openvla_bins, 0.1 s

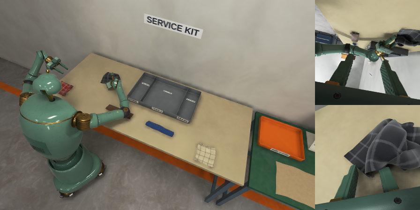R -476 -220 1744, -60 -19 78, 75 -49 45, 36. L -808 -300 1563, 79 58 22, 36 -72 60, 51. Base. Camera 1287, 7 -62 -78

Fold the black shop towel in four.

128 128 128 128 128 128 59 128 128 128 128 128 128 117 128 128 128
